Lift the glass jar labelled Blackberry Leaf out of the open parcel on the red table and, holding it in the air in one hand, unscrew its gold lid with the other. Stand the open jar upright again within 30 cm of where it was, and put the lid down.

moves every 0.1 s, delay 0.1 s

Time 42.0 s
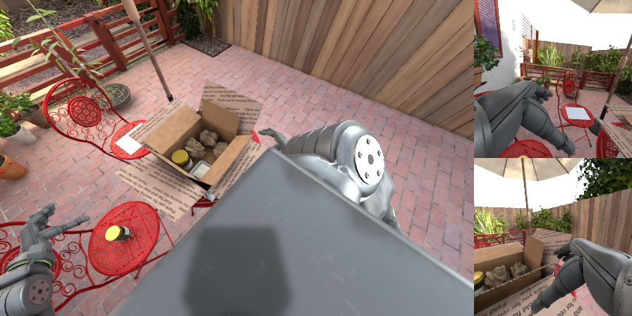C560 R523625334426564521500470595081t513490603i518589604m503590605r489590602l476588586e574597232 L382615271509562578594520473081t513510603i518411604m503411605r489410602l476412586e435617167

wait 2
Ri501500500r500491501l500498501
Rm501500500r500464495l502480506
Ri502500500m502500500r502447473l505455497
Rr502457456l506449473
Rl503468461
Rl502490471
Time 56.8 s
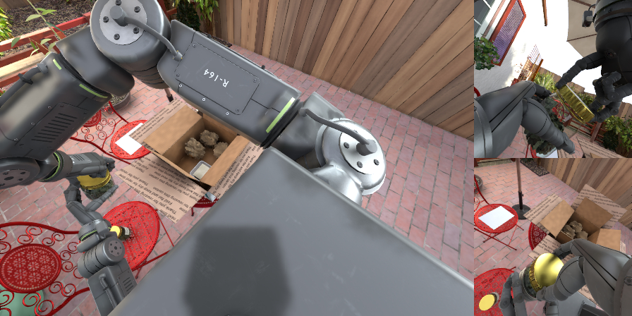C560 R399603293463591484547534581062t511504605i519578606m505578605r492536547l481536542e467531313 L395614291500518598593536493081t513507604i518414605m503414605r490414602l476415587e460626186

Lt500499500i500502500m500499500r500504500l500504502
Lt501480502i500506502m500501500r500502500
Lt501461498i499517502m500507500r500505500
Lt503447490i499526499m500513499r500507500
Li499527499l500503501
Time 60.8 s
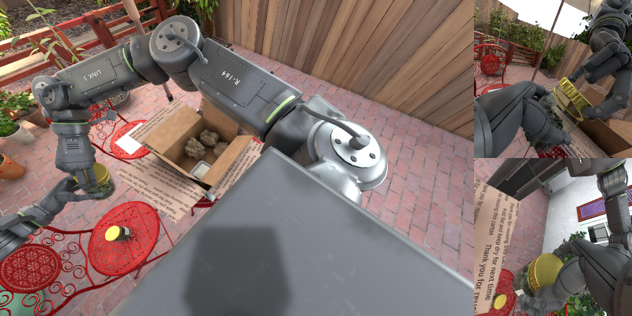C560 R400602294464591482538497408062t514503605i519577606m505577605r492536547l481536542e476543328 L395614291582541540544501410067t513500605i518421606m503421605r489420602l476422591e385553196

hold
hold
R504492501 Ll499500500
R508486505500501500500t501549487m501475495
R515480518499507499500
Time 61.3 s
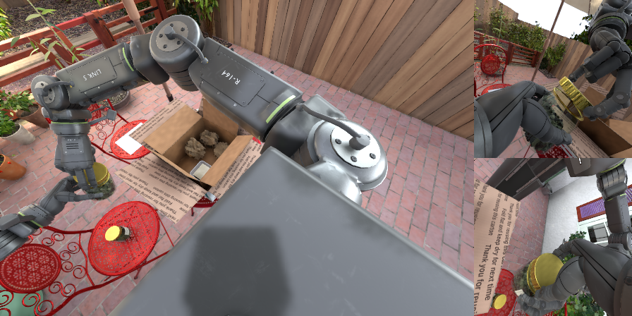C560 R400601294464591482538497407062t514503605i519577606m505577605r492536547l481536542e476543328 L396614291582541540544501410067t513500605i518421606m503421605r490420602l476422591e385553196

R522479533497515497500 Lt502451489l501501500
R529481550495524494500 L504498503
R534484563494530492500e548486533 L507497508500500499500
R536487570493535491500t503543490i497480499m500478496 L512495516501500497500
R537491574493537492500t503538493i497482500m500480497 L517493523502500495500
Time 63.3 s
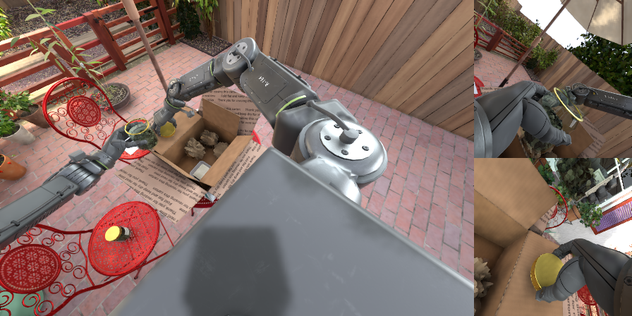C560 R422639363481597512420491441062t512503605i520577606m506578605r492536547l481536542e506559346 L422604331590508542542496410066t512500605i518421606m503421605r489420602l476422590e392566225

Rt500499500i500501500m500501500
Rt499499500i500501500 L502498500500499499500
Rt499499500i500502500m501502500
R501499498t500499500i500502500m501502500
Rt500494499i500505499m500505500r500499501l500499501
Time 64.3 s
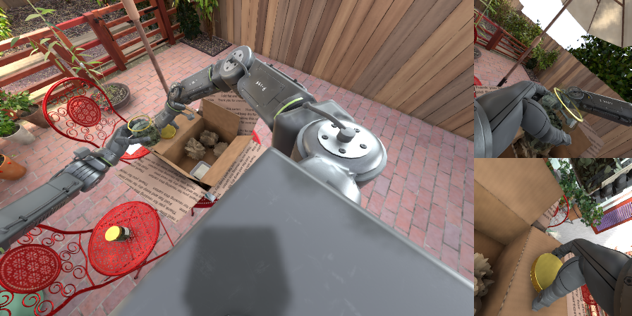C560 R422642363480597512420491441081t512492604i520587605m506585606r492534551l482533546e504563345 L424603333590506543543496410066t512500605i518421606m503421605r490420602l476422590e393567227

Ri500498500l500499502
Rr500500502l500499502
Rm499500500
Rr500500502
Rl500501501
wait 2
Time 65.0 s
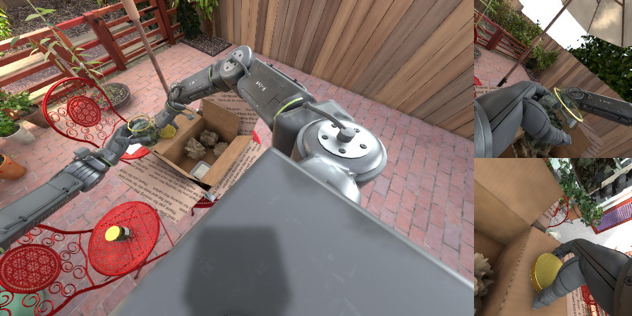C560 R422642364480597512420491441078t512494604i520584605m505585605r492534555l482533550e504563345 L424603333590506543543496410066t512500605i518421606m503421605r490420602l476422590e393567227

R500499498 L500499498t504451489
R500498497
hold
hold
L500498498
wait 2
R502493498t500503501i500498501m500499500
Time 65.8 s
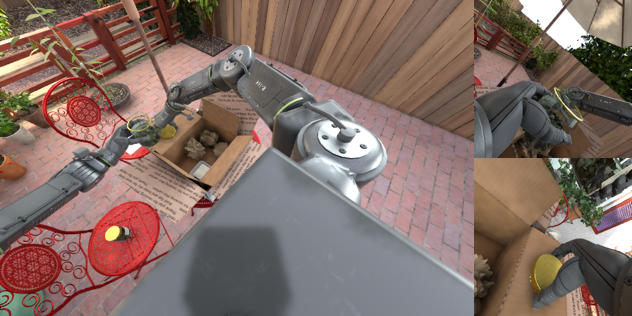C560 R422642363480597512420491441078t512494604i520584605m505585605r492534555l482533550e504563345 L423603333590506543543496410066t513500605i518421606m503421605r490420602l476422590e393567227

R503485497500501500500t500510502i500495501m500495500r500500499l500500499
R504469495499502499500t500504501i500498500m500498500r499500500l501500500
R504454494497504498500t500511501i500495500m500495500r500500499l500500499
R503440494495507497500t500495498i500503499m500502499r500500501l500500501 L501499498
R500432495492510496500t500494498
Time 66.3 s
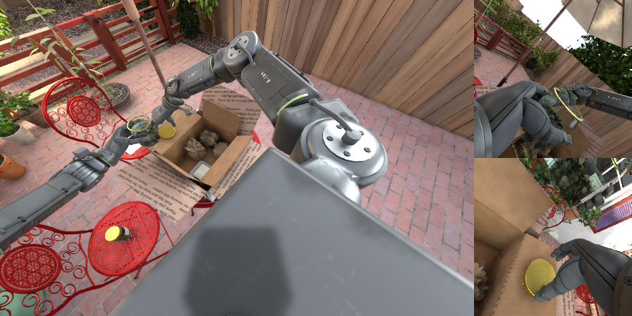C560 R422633362482598511418491443064t512503606i520579606m505580605r492534554l482533550e507556347 L423603333590506543543496410066t513500605i518421606m503421605r490420602l476422590e393567227

R498429493491512494500m500503500e507455500
R497429489490513493500e506461499
R498430481490512493500e509461497
R500433473491512493500e511462496
R502438463492511494500e510460494
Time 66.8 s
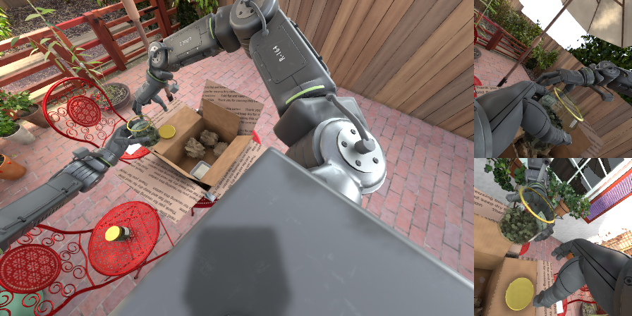C560 R422606358490599502410492457075t512495604i520583605m505584605r492534555l482533551e511539348 L423603333590506543543496410066t513500605i518421606m503421605r490420602l476422590e393567227

R503445455493511494500
R504453449494509495500
R505462448495507495500
R506472455496505496500
R505481466
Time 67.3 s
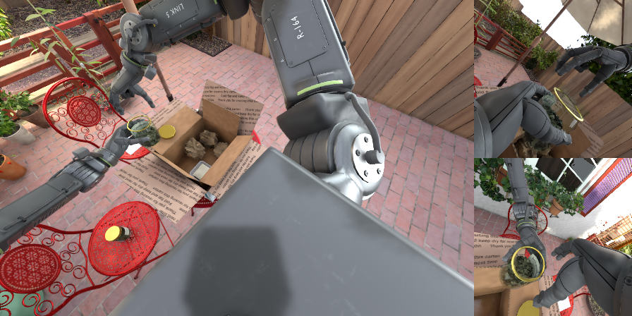C560 R423588343496600495405495469075t512495604i520583605m505584605r492534555l482533551e515521344 L423603333590506543543496410066t513500605i518421606m503421605r490420602l476422590e393567227

R503489479498502499500
hold
hold
hold
hold
R501504498t500502500i500498500m500498500
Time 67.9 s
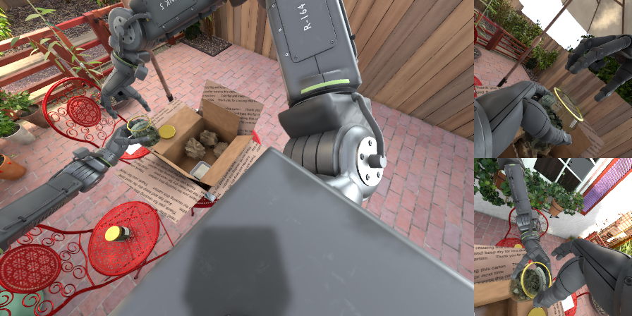C560 R424584334498600492404496472075t512495604i520583605m505584605r492534555l482533551e516515341 L423603333590506543543496410066t513500605i518421606m503421605r490420602l476422590e393567227

R501509497
R501517497
R501522497501500499500
R501522497
R501518497t500504500i500497500m500497500
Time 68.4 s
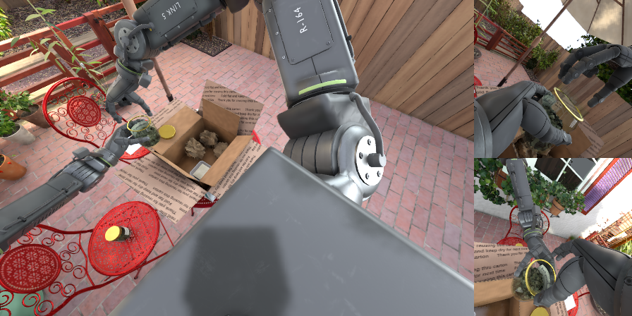C560 R424589334499600493404497472071t512497604i520581605m505582605r492534555l482533551e515517342 L423603333590506543543496410066t513500605i518421606m503421605r490420602l476422590e393567227

R501512497t500510500i500491500m500492500
Rt500513500i500488500m500488500
Rt500506500i500489500m500488500
Rt500509500i500496500m500497499l500500499
Rt502530496i499488500m500490498r500500498l500500498
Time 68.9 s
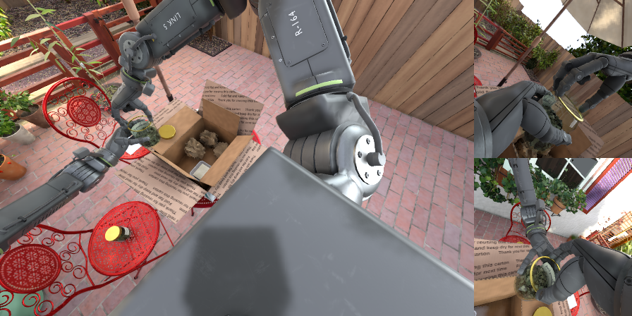C560 R424593333499600493404497472058t513503604i520574605m505574605r492534555l482533551e513518342 L424603333590506543543496410066t513500605i518421606m503421605r490420602l476422590e393567227

R501500499t504547487i498479498m500481496l501500498
Rt505550484i498475497m500477495r500500497l501500498
Rt505549482i498472495m500474493l501500498
Rr500500498 Lt502462495i499522500m500510499r500507501l501501501
Rt504549482r500500498l500500498 Lt500487501i500507501m500504500r500502500l500501500
Rr500500498l500500498 Lt500501500i500499500m500499500r500499500l500499500
Rt504546484i497474496m500476494r500500498 L501499499t500501500m500499500r500499500
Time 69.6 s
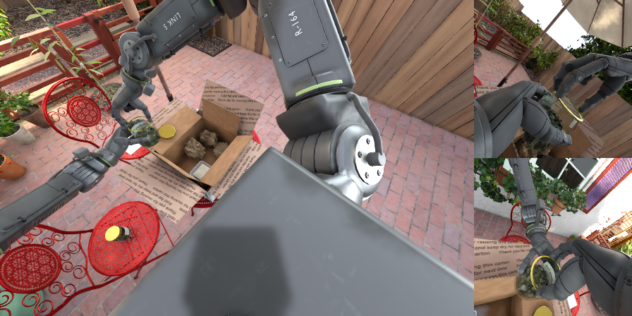C560 R424593334499600493404497472055t513507605i521573605m505574605r492534551l482533546e513518342 L423603333590506543543496410069t512501605i517420606m503420605r489420602l476422590e393567227

Rt503541488i497478497m500480495r500500498l500500498 Lt500501500i501498500m500498500r500498500l500498499
Rt502534492i497482498m500483497r500500498 Lt501501500i501498500m500498500r500497500l500498499
Rt502530494i498484499m500485498r500501498l500501498 Lt501504500i500497500m500494500r500494500l500496498
Rt501528495i498485499m500486498 Lt501508499i500494499m500492500r500493500l500490495
Rt502530495i498484499m500485498 Ll501491495
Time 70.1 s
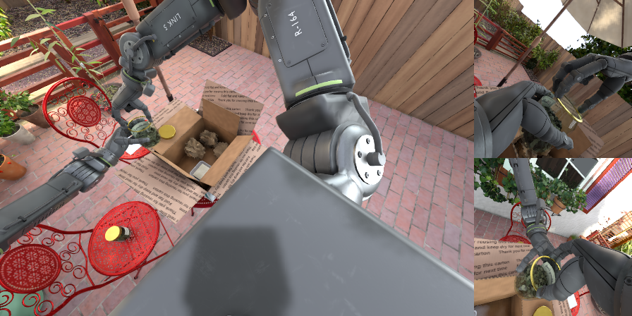C560 R424593334499600493404497472055t513506605i521574605m505574605r492534548l482533544e513518342 L423603333590506543543496410076t512505604i518416605m503417605r489415602l476420590e393567227

Rt503538491i498480498m500481496r499501499l500501499 Lt500503499l500493496
Rt504547484i497474496m499476494 Ll500498499
Rt505549482i497473495m499475493
Rt505549482r500501500 Ll500501501
hold
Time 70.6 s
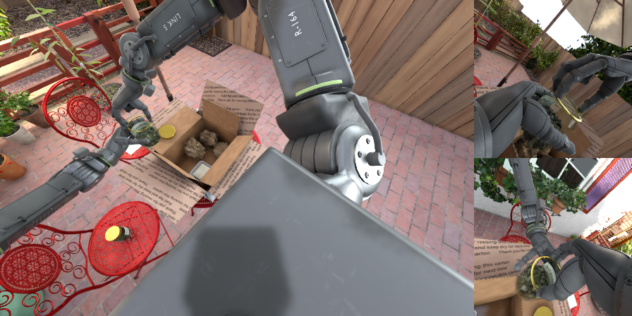C560 R424593334499600493404497472055t513507604i520573605m504574605r491535547l482535543e513518342 L423603333590506543543496410081t513510603i518411604m503411605r489410602l477411585e393567227

hold
Rt503545486i498476497m501477495
Rt502540489i498479497m501480496
Rt502535492i498481498m501483497
Rt501530494i499484499m501485498 L500499498
Rt501527495i499486499m501487498 L496499496
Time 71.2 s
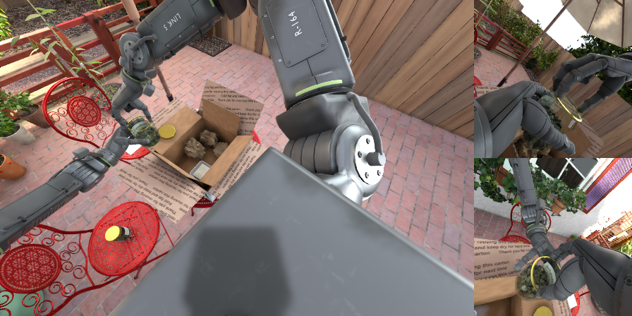C560 R424593334499600493404497472055t513506605i520574605m504574605r492536547l482535543e513518342 L423603333590506543543496410081t513510603i518411604m503411605r489410602l477412586e393567227

R501499499t501529495i499485499m501486498 L489498493
R504502502t502538490i498479497m500481496 L477497488
R509506505t504548484i497474496m500476494 L466496482
R516516511501500500500t505549482i497473495m500475493 L458496478
R522528514502500500500t506551480i497471494m500472492 L456496477
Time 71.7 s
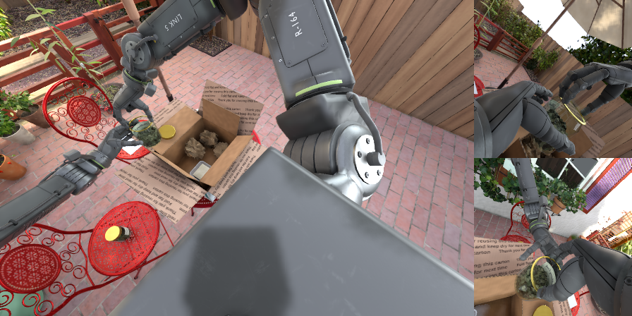C560 R425594334499600493404497472055t512506604i521573605m505574605r492536547l482535543e514519343 L418603330590506543543496410081t513510603i518411604m503411605r489410602l477412586e392565225

R524544513503500499500 L462496481
R522556509504500499500t506550482m500473493 L472497485
R518564505504500499500t505545485i497475496m500476494 L484498491
R515568502504500499500t504540489i497478497m500479496
R511568500504500500500t503532493i498483498m500483497
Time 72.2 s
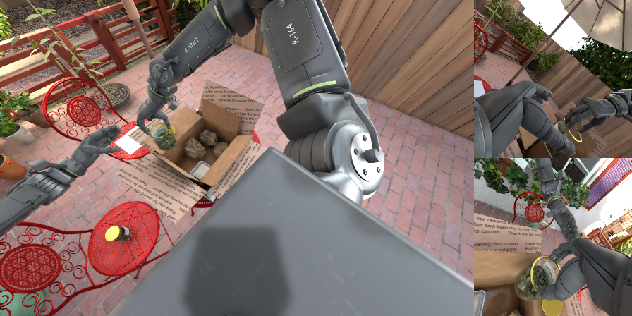C560 R432610339500600496404499472055t512506604i521573605m506574605r492536547l482535543e516526346 L404602324590506543543496410081t513510603i518411604m503411605r489410602l477412586e389563221

R508566499t502527496i498485499m500486498 L500499498
R505565499t502523497i498487499m500488498
R502563498501500500500t502528496i498485499m500486498
R501559499t504538491i498480497m500481496
R501554499t505550482i497473495m500475493
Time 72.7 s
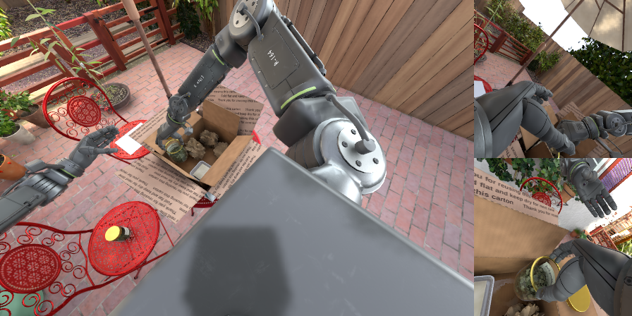C560 R435637340500600500404500472056t513505604i520573605m505574605r492536547l482535543e511541348 L403602323590506543543496410081t513510603i518411604m503411605r489410602l477412586e389562221

R501544499t506552481i497472495m499474493
R501534498t505552480m499474493
R501525498
R501518498t505549482i498473495m501475493
R501513499t504544486i498476496m501477494
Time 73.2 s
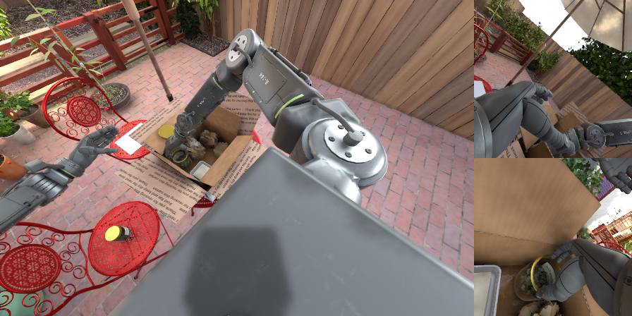C560 R435654339501600500404500472054t513506604i520573605m504574605r492536547l482535543e508556347 L403602323590506543543496410081t513510603i518411604m503411605r489410602l477412586e389562221

R500509499t503539490i498479497m501480496
Rt502534493i498482498m500483497
Rt501531494i498483498m501485497
Rt501529495i498485499m501486498
Ri498484499
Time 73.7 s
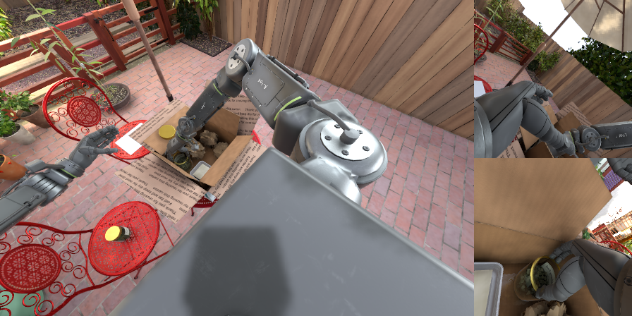C560 R435658340500600500404500472055t514505604i520573605m505574605r492536547l482535543e508560347 L403602323590506543543496410081t513510603i518411604m503411605r489410602l477412586e389562221

Rt502540490i498479497m500481496
Rt504550482i497473495m500475493
Rt504552481i497472495m500474493
Rt504552480
R500499499
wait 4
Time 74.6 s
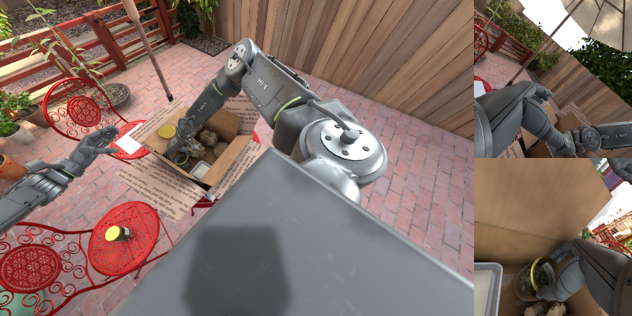C560 R435658340500600500404500472054t513506604i520572605m506573605r492536547l482535543e507560347 L403602323590506543543496410081t513510603i518411604m503411605r489410602l477412586e389563221

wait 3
Rt503539490i498480497m500481496
Rt501512500i499494500m500494500
Rt500499500i500501500m500501500
Rt500499500i500501500m500501500
Rt500499500i500502500m500502500
Rt500499500i500502500m500502500
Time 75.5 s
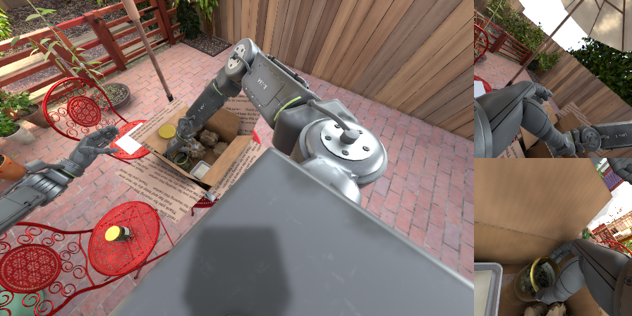C560 R435658339500600500404500472059t513503604i521574605m506575605r492536547l482535543e508560347 L403602323590506543543496410081t513510603i518411604m503411605r489410602l477412586e389562221

Rt500495499i499506500m500506500r500500501l500500501
Rt500491499i499510500m500513499l500499503
Rt500494500i499507500m500514499r500498505l500498505
Rt500498501i500502500m499512499r500499503l500499503
R500497499t500502501i500497500m499507499r500498504
R501493499i500497500r500498503l501500501
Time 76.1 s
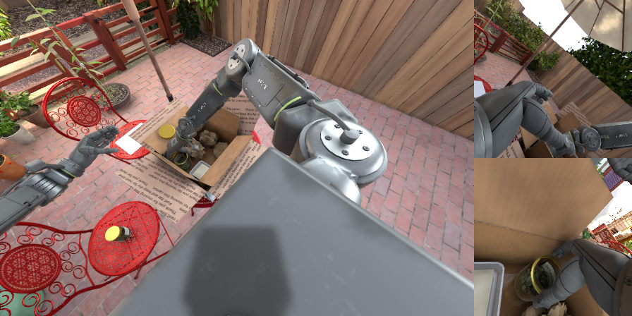C560 R435658339500600500404500472079t512495604i520583605m506590605r492534551l481533547e508560347 L403602323590506543543496410081t513510603i518411604m503411605r489410602l477412586e389562221

R502485500500500501500t500502500m499502499r500499503
R507474501499500504500l500500501
R513462502498500508500m499500500l500500501
R521450503496500512500m499498500r500501501l500500501
R526441504495500516500m500495501l500500501
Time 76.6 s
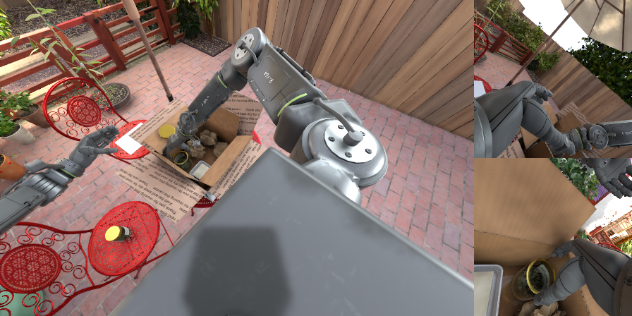C560 R437650340496600499404496472076t512498605i520581605m505592604r492533554l482533548e512555349 L403602323590506543543496410081t513510603i518411604m503411605r489410602l477412586e390562221

R529438505494500518500m500493501l500500501
R528440505494500518500m501494501
R523451504496500515500m500494500
R517464503497500511500l501500501
R510479501m500497500
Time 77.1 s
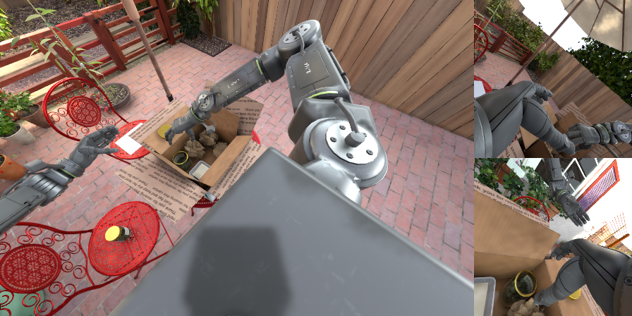C560 R445630342476597493407475473072t513498605i520581605m505584605r492534555l482533549e539553351 L403602323590506543543496410081t513510603i518411604m503411605r489410602l477412586e389562221

R505489500
hold
hold
hold
hold
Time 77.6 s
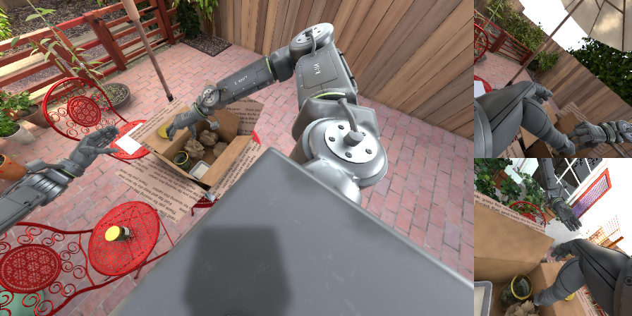C560 R447624342471595491409470473070t513498604i520581605m505581605r492534555l482533550e546554350 L403602324590506543543496410081t513510603i518411604m503411605r489410602l477412586e389563221

hold
hold
hold
hold
hold
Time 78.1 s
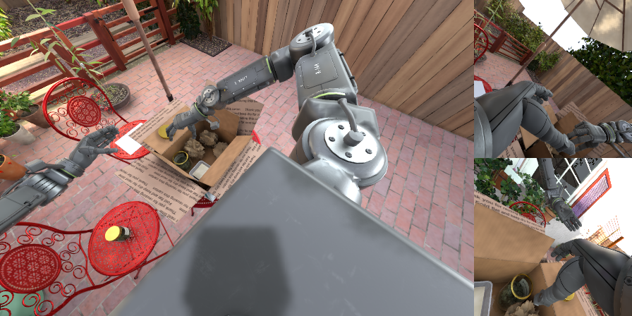C560 R447624342471595491409469473070t513498604i520581605m505581605r492534555l482533550e546554350 L403602323590506543543496410081t513510603i518411604m503411605r489410602l477412586e389562221

done
